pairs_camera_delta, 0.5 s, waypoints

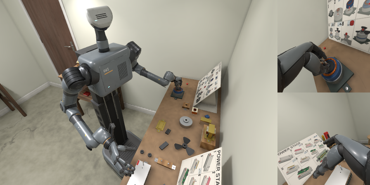R -28 332 691, 94 34 9, -8 44 -90, 96, tips 17 -13 122, 29 106 123, 6 107 125, -18 107 121. L 376 -59 1310, 25 71 65, -63 63 -45, 26, tips 17 -26 123, 25 -68 125, 6 -69 124, -13 -40 66. Base. Camera 897, -7 -78 -62

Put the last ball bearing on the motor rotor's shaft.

R: position x=+0 y=+0 z=+0 index index_x=+0 index_y=+0 index_z=+0 ring ring_x=+0 ring_y=+0 ring_z=+0 | L: position x=-24 y=-57 z=-25 grip=+10 thumb thumb_x=+0 thumb_y=+5 thumb_z=+0 index index_x=+0 index_y=-5 index_z=+0 middle middle_x=+0 middle_y=-3 middle_z=+0 ring ring_x=+0 ring_y=+0 ring_z=+1
